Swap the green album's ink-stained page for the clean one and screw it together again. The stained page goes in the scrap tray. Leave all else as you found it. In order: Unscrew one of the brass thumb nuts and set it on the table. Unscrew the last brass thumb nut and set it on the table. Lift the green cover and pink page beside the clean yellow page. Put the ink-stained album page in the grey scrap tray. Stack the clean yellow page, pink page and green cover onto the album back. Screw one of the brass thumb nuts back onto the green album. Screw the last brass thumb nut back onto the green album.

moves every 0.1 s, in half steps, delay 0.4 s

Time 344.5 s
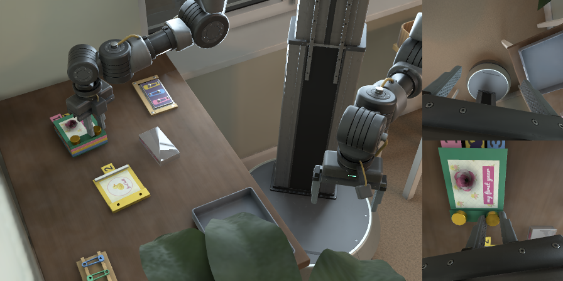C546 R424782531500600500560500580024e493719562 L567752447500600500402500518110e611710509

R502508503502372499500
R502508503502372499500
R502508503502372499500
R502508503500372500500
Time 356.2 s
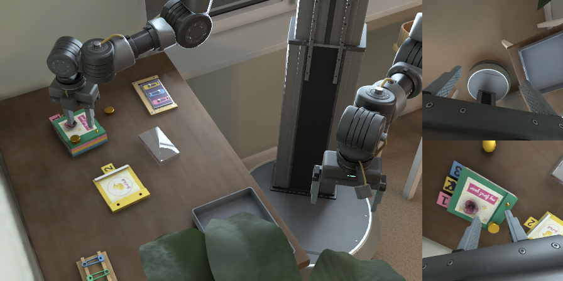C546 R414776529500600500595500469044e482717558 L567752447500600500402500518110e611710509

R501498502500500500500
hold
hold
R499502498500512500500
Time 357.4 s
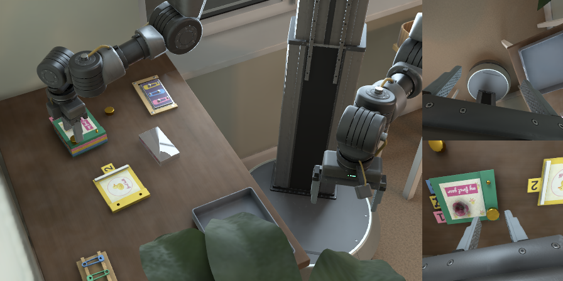C546 R411778523500600500558500419044e478714549 L567752447500600500402500518110e611710509

hold
R500500500500500500500
R500500500
hold
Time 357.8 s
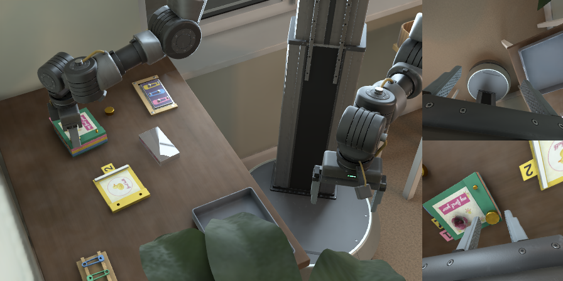C546 R411781523500600500532500405044e477712542 L567752447500600500402500518110e611710509

R500502500
R500506500
R500510500
hold
R500512500
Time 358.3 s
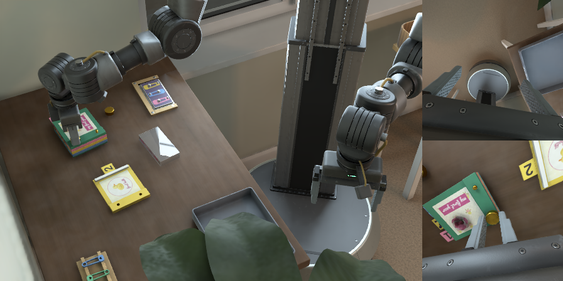C546 R411781523500600500532500405024e478712542 L567752447500600500402500518110e611710509

hold
hold
R500512500500494500500
R500514500500488500500
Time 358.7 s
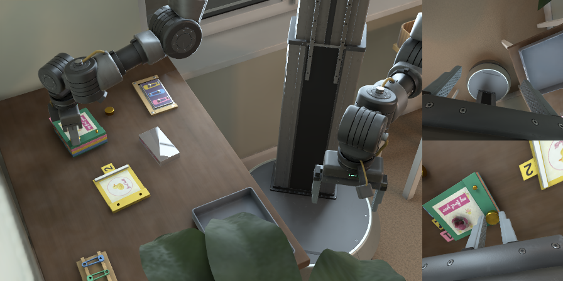C546 R411781523499600500532500405024e477712541 L567752447500600500402500518110e611710509

R500516500499480498500
R501516502501474497500
R503518501502466499500
R503518501502458499500
R503520501502450499500
R503520501501448497500
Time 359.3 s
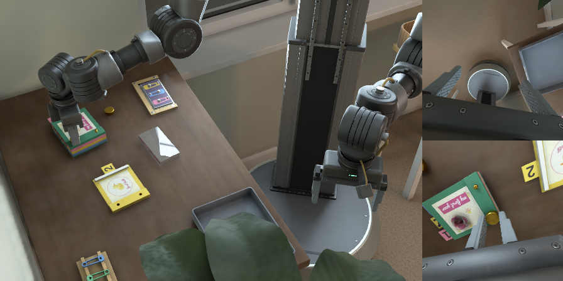C546 R411781523499600499539500408024e478712542 L567752447500600500402500518110e611710509

R503520501502464499500
hold
hold
R503514501501468497500
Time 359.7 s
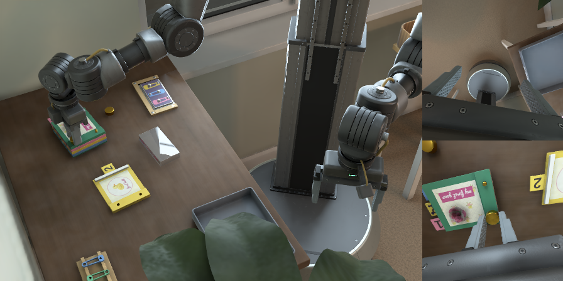C546 R411782523499600500563500423024e478713544 L567752448500600500402500518110e611710509

R503508501501436497500
R503506501501402497500
R503506501502382499500
R501506502500372500500
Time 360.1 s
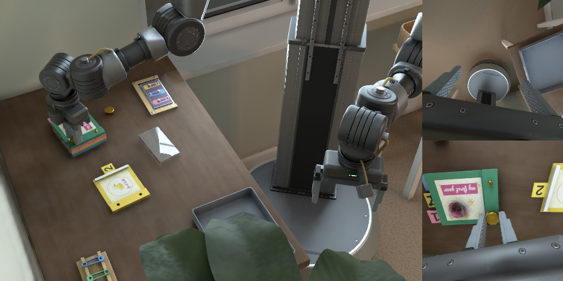C546 R411782523499600500572501431024e479713546 L567752447500600500402500518110e611710509

R501506502500368500500
R501506502502366499500
R501506502502366499500
R501506502502366499500
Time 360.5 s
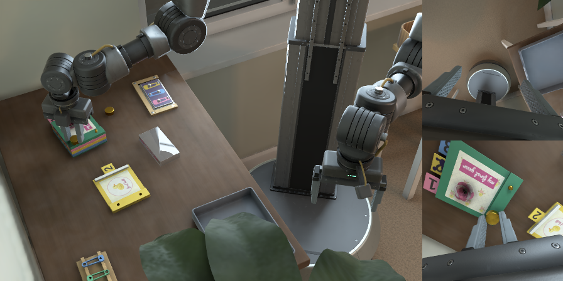C546 R411782523499600500599501490024e480715551 L567752447500600500402500518110e611710509

R501508502502368499500
R501508502502366499500e482498521
R501508502500366500500e478496521
R501508502500366500500
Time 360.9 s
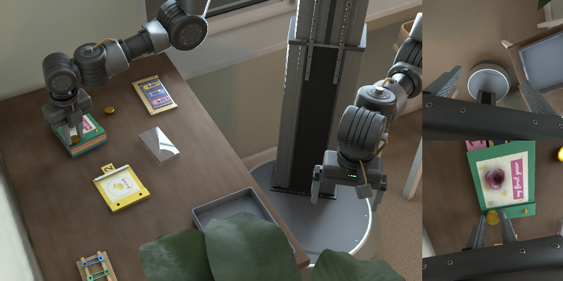C546 R411781523500600500571501571024e481716555 L567752447500600500402500518110e611710509

R501508502503366501500
R501508502503366501500
R501508502501368502500
R501508502500366500500
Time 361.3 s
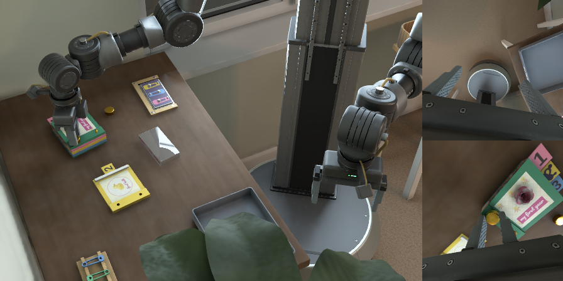C546 R411781523500600499490501599024e478716558 L567752447500600500402500518110e611710509

R501508502502366499500
R499508503503366501500
R499508503501366502500
R499508503501366502500
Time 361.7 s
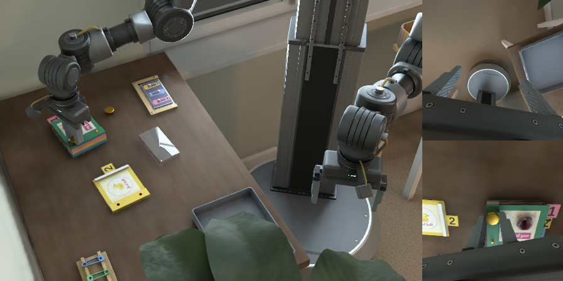C546 R411781523500600499417500555024e473714561 L567752447500600500402500518110e611710509

R501508502501370502500
R501508502501386502500
R501508502502410499500
R501508502502446499500
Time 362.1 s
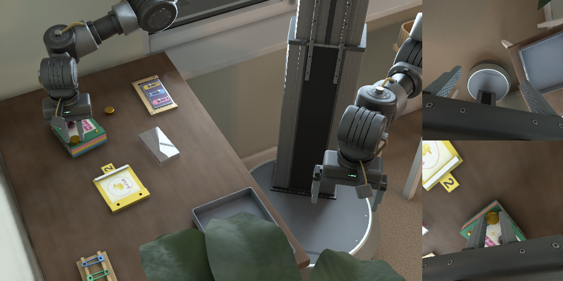C546 R411781523500600499405500470024e462710565 L567752447500600500402500518110e611710509

R501508502500476500500
hold
hold
R501504502
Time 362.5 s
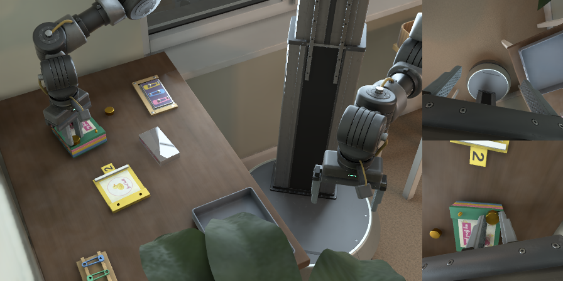C546 R411781522500600500446500416024e452704570 L567752447500600500402500518110e611710509

R501502502502500499510
R501500502502500499508
hold
hold
R501500502500504500500
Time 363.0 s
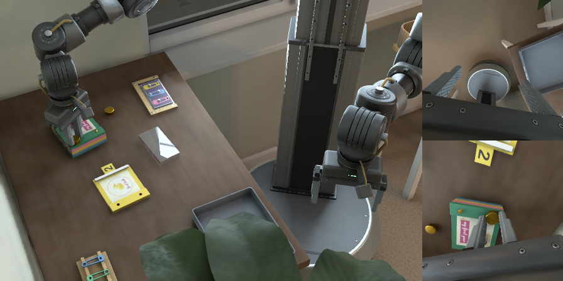C546 R411781522500600499451499413024e451703571 L567752447500600500402500518110e611710509

R501502502500528500500e517512496
R500504500500558500500
R500504500500590500500
R500502500501612502500e547528481
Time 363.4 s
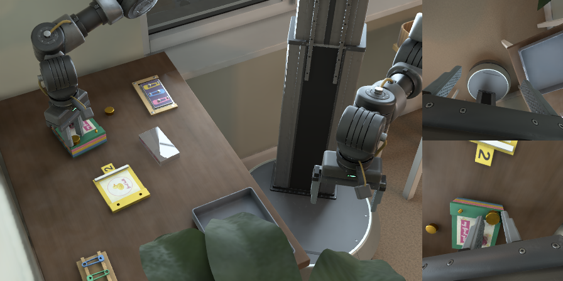C546 R411781523500600500451500413032e451703570 L567752447500600500402500518110e611710509

R500502500501624502500
R502500499500626500500
R500500500500626500500
R500500500501626502500
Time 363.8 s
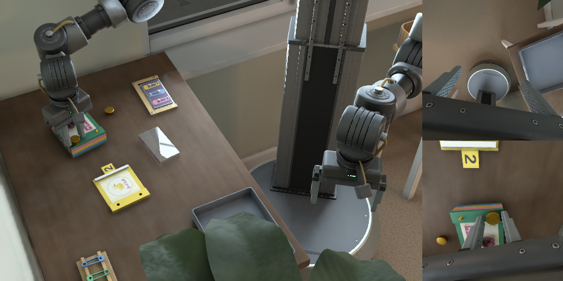C546 R411782523500600500424500435032e455706569 L567752447500600500402500518110e611710509

R501500502501626502500
R501500502501626502500
R500500500500626500500
R500500500500626500500
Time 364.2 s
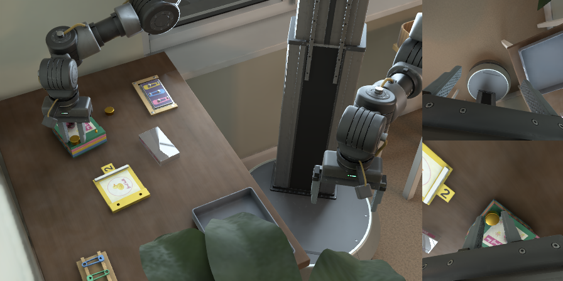C546 R411782523500600500401501514032e465711564 L567752447500600500402500518110e611710509

R500500500501626502500
R502500499501624502500
R500498500501626502500
R500500500500626500500
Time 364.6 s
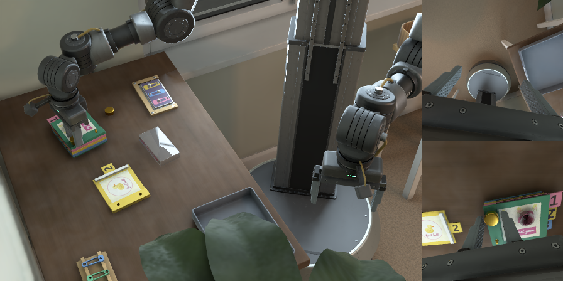C546 R411782523500600500446500584032e474715561 L567752447500600500402500518110e611710509

R498500501500626500500
R500500500501626502500
R502500499501626502500
R500500500501626502500
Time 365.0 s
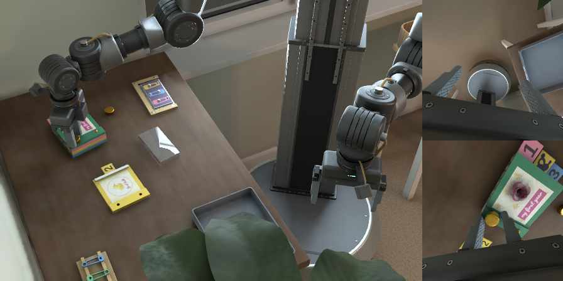C546 R411782523500600500528500596032e479716558 L567752447500600500402500518110e611710509

R500500500500626500500
R500500500500628500500
R500500500500626500500e494494475
R501500502500622500500
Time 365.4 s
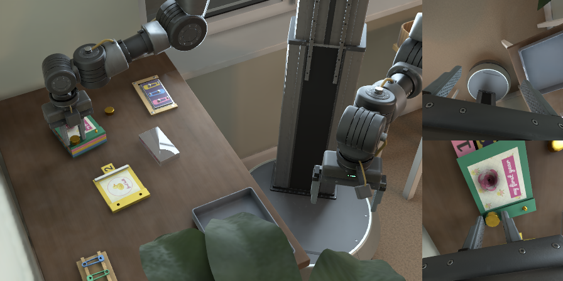C546 R411782523500600500591500542032e481716555 L567752447500600500402500518110e611710509

R501498502500606500500
R500498500502586499483
R500500500503550501500
hold
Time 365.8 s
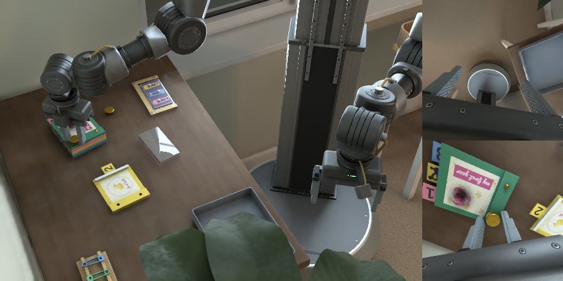C546 R411782523500600499591500458032e480715549 L567752447500600500402500518110e611710509

hold
R500502500500494500500
R500504500500470500500
R500506500500440500500
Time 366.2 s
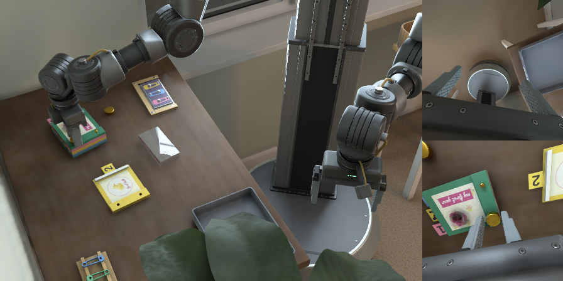C546 R411782523500600500552500414026e478713545 L567752447500600500402500518110e611710509

R500508500500408500500
R500508500500386500500
R501508502502374499500
R501508502503372501500
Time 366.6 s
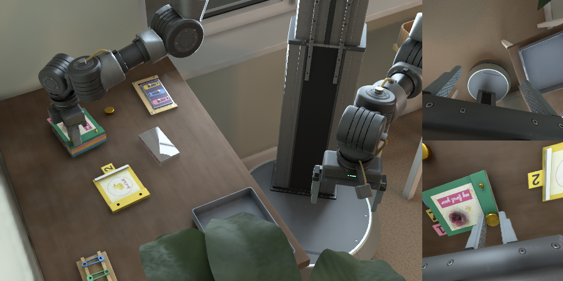C546 R411782523500600500556500417024e479713545 L567752447500600500402500518110e611710509

R501508502503370501500
R501508502500370500500
R501508502500370500500
R501508502500372500500
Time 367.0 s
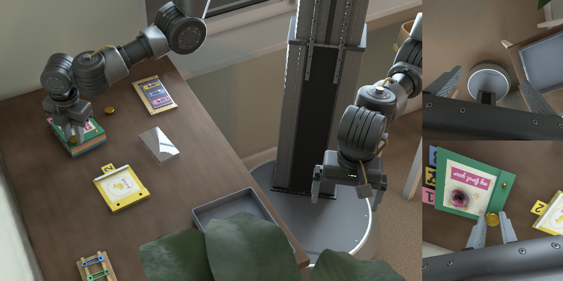C546 R411782523500600499596500472024e480715550 L567752447500600500402500518110e611710509

R501508502502370499500
R501508502502370499500
R501508502501370502500e482496524
R501508502501370502500
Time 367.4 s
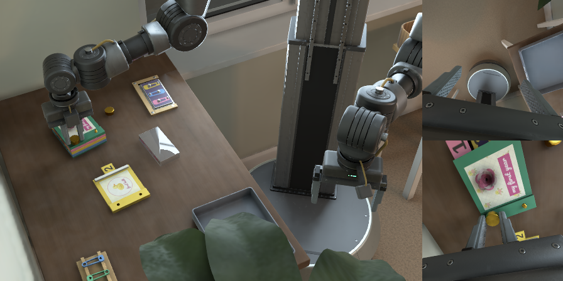C546 R411782523500600500584500554024e480716555 L567752447500600500402500518110e611710509

R502508503500370500500
R502508503502370499500
R502508503503370501500
R502508503503372501500
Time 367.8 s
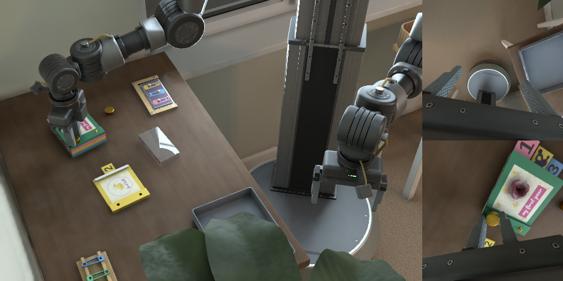C546 R411782522500600500514500599024e479716558 L567752447500600500402500518110e611710509

R502508503503370501500
R502508503503370501500
R500508504503370501500
R500508504503370501500
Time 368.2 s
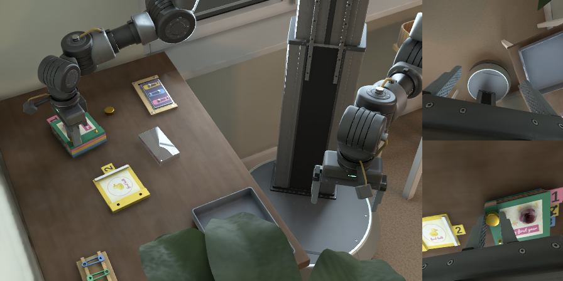C546 R411782522500600499434500575024e473714561 L567752447500600500402500518110e611710509

R500508504502372499500
R500508504500374500500
R500508504500388500500
R500508504503410501500
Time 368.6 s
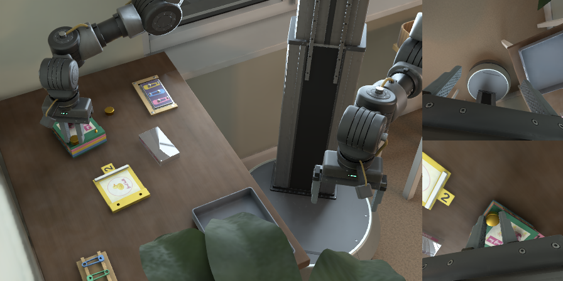C546 R411782522500600499400500499024e464710565 L567752447500600500402500518110e611710509

R500508504503446501500
hold
hold
hold
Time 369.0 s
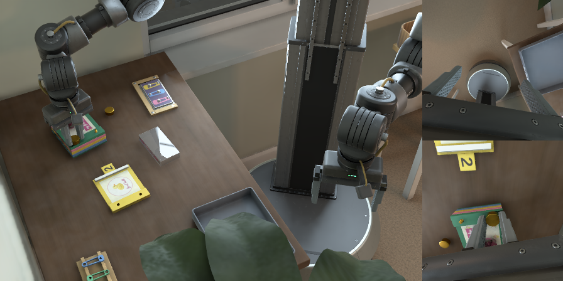C546 R411782522500600499432500427024e453704570 L567752447500600500402500518110e611710509

R500504504
R499502503500498500510
R499500503500498500508
hold
R501498502
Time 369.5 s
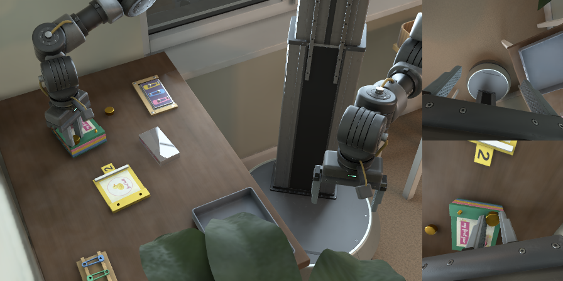C546 R411782522500600500450500413024e450702571 L567752447500600500402500518110e611710509

R501498502502504499500
R500500500502528499500
R500500500500558500500
R500500500500590500500e539528487
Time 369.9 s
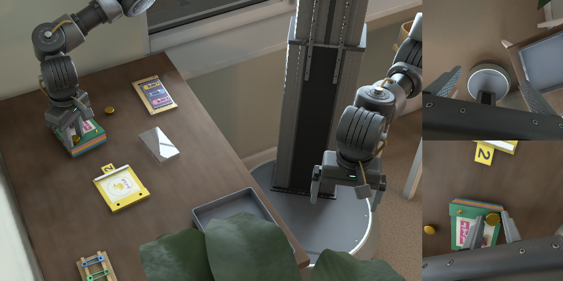C546 R411782523500600499451500413032e451702571 L567752447500600500402500518110e611710509

R500498500500612500500
R502500499500624500500
R500500500501628502500
R501500502501626502500
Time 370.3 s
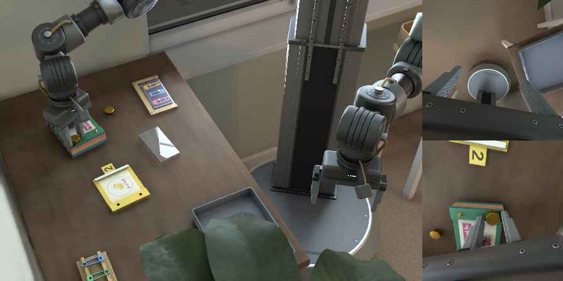C546 R411782523500600500436500423032e452703570 L567752447500600500402500518110e611710509

R501500502500626500500
R500500500500626500500
R500500500500626500500
R500500500501626502500
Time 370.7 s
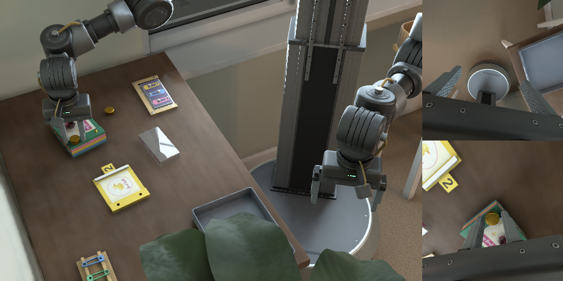C546 R411782523500600500400500492032e461709566 L567752447500600500402500518110e611710509

R502500499501624502500
R502500499501624502500
R500500500500624500500
R498500501500626500500
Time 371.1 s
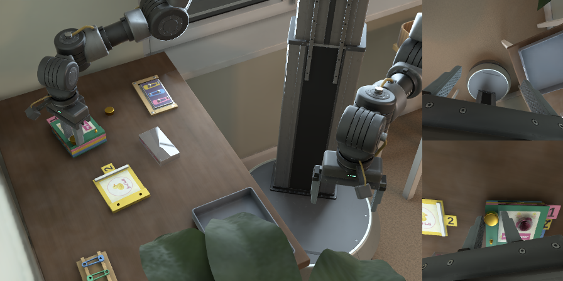C546 R411782523500600500429501571032e471714562 L567752447500600500402500518110e611710509

R500500500500626500500
R501500502501626502500
R500498500501626502500
R500500500501626502500
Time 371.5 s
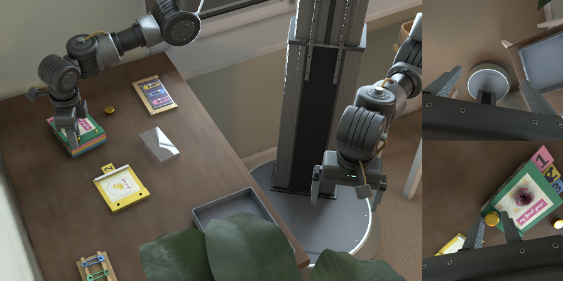C546 R411782523500600500507500600032e478716559 L567752447500600500402500518110e611710509

R500500500500628500500
R500500500500628500500
R500500500500626500500
R500500500500626500500e495494477
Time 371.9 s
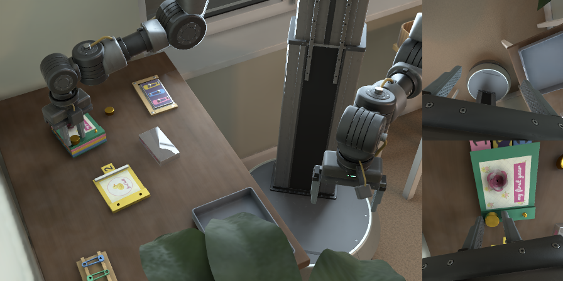C546 R411782523500600500580500561032e480716556 L567752447500600500402500518110e611710509

R500500500500622500500
R501500502502608499500
R500498500502586499483
R500498500503548501500
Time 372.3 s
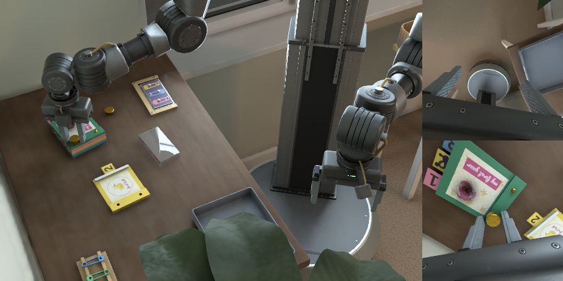C546 R411782523500600500598500478032e480715552 L567752447500600500402500518110e611710509

R500500500501520502500
hold
R501500502500494500500
R500504500500470500500
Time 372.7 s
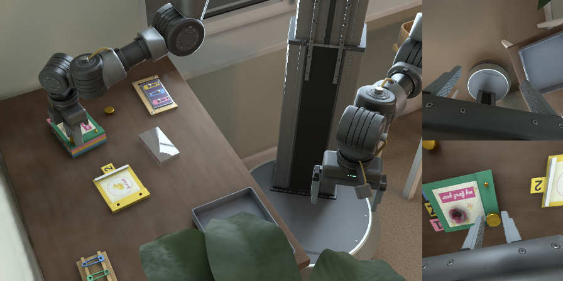C546 R411782523500600500558499419027e479714547 L567752447500600500402500518110e611710509

R500506500500440500500
R500506500501408502500
R500506500501386502500
R500506500501374502500
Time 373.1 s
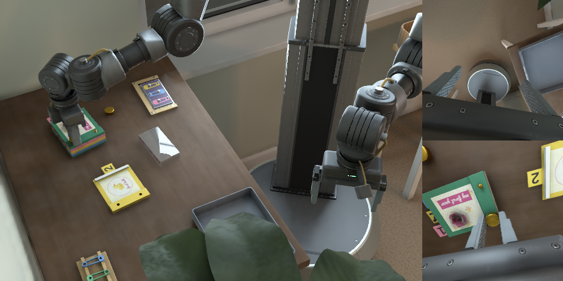C546 R411782523500600500551500414025e479713546 L567752447500600500402500518110e611710509

R501506502500372500500
R501506502502372499500
R501506502503372501500
R503506501501370502500
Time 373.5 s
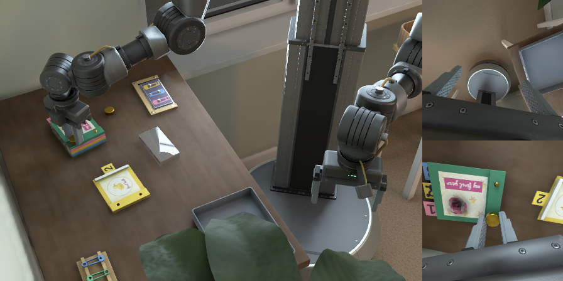C546 R411782523500600500588500452025e480715550 L567752447500600500402500518110e611710509

R503506501500370500500
R503508501502370499500
R504508502502370499500e482496521
R504506502502370499500
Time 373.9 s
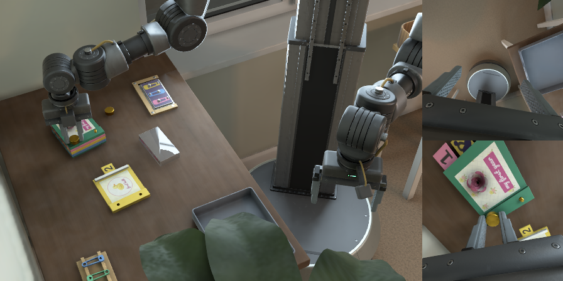C546 R411782523500600500594500535025e480716555 L567752447500600500402500518110e611710509

R502506503502370499500
R502508503502370499500
R502508503502370499500
R502508503502370499500
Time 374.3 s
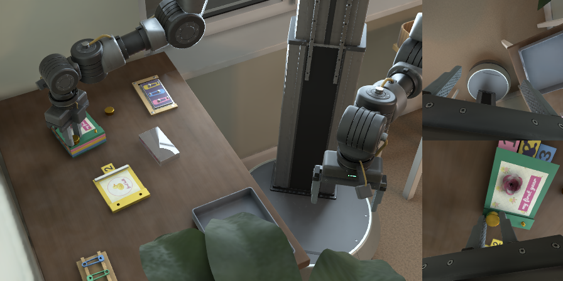C546 R411782522499600500535500594025e479716558 L567752447500600500402500518110e611710509

R500508504503372501500
R500508504503372501500
R500508504503370501500
R500508504502370499500
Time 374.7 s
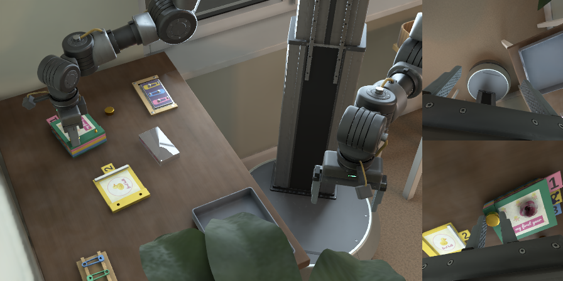C546 R411782522500600499451500587025e474714561 L567752447500600500402500518110e611710509

R500508504500370500500
R500508504500370500500
R500508504501374502500
R500508504503390501500
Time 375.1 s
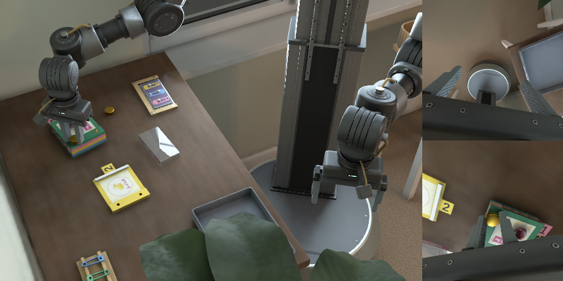C546 R411782522500600500402500521025e465711564 L567752447500600500402500518110e611710509

R500508504502412499500
R499508506502448499500
hold
hold
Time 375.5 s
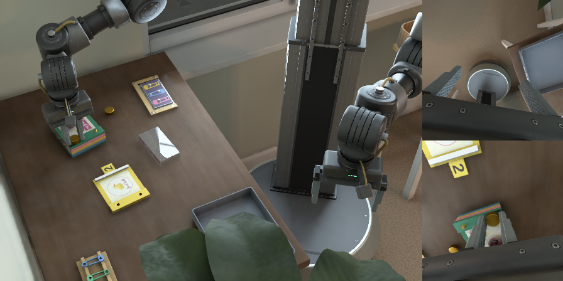C546 R411782522500600499420499440025e454705569 L567752447500600500402500518110e611710509

hold
R499504503
R499502503500498500510
R499500503500498500508
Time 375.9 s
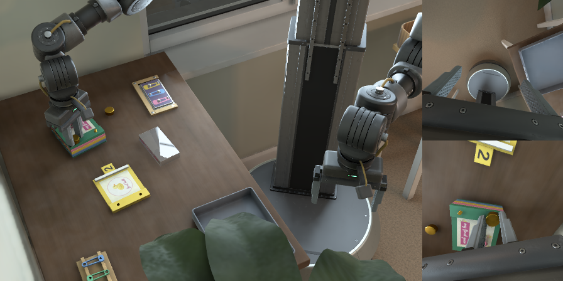C546 R411782522500600500450500413024e449701571 L567752447500600500402500518110e611710509

hold
hold
R501500502501504502500
R500500500500528500500
R500500500500556500500
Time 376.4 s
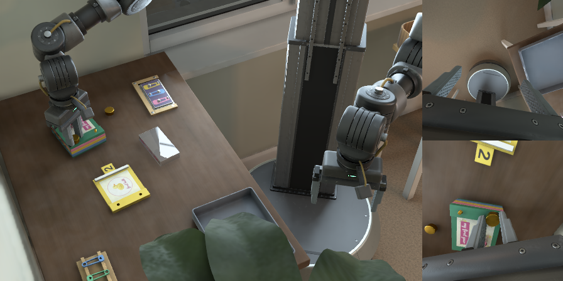C546 R411782523500600499451500413031e449701572 L567752447500600500402500518110e611710509

R499498498500586500500e531524482
R498498501500608500500
R501500502500620500500
R501500502500620500500
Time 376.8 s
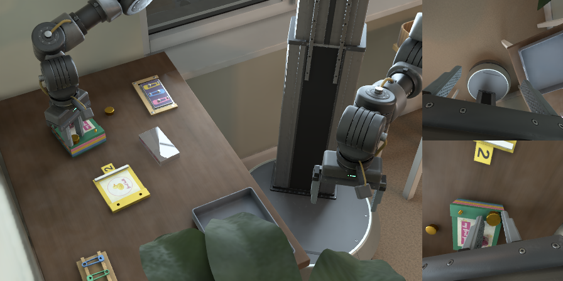C546 R411782523500600500446500416032e450702572 L567752447500600500402500518110e611710509

R502500499500620500500
R500500500500620500500
R500500500500620500500
R500500500500622500500
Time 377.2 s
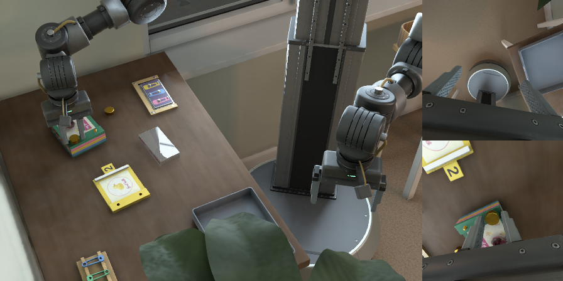C546 R411782523500600500405500468032e457707568 L567752447500600500402500518110e611710509

R501500502501620502500
R500500500501620502500
R500500500500620500500
R500500500500622500500
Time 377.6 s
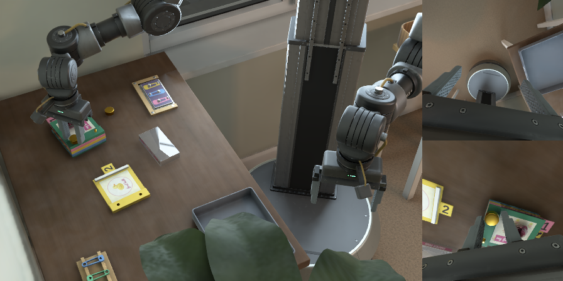C546 R411782523500600499412500548032e466712564 L567752447500600500402500518110e611710509

R500500500500620500500
R502500499501620502500
R500498500501622502500
R501500502500622500500
